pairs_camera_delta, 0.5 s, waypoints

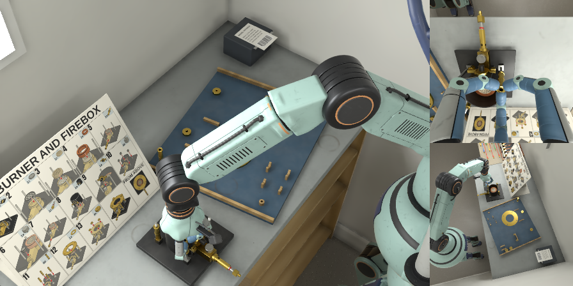R -67 226 1250, 2 62 78, -93 31 -22, 8, tips 0 -12 132, 9 6 132, -11 6 131. Base. Camera 1229, 0 -62 -78

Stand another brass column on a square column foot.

position x=+1 y=+13 z=+17 rotation rx=+0.0 ry=-0.1 rz=+0.0 grip=-8 thumb thumb_x=+0 thumb_y=+3 thumb_z=-1 index index_x=-3 index_y=-2 index_z=-2 middle middle_x=+5 middle_y=-1 middle_z=-3
